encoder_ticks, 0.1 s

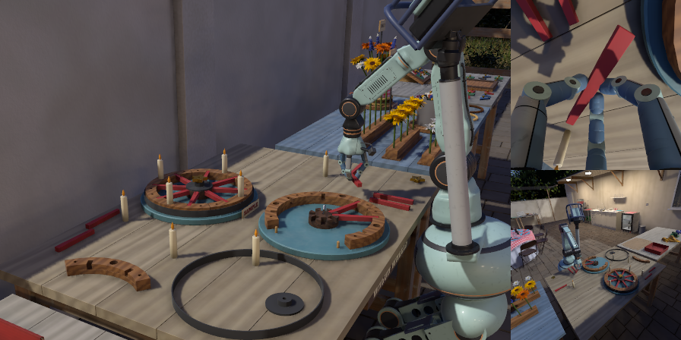R joints 3 -6 131 -5 46 -35, 294 -35 84, -2 -7 -100, 81 59 -6, 12, tips 0 -18 147, 9 7 144, -10 7 144. Torso joints 158. Base. Camera -268 1702 753, 45 -83 -34, -88 -48 1
2083,1975,3535,1988,2570,1645,12,0,-18,147,9,7,144,-10,7,144,158,0,0,2048

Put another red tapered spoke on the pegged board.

1950,1991,3497,1960,2612,1849,0,0,-8,142,10,-1,143,-12,2,144,158,0,0,2048
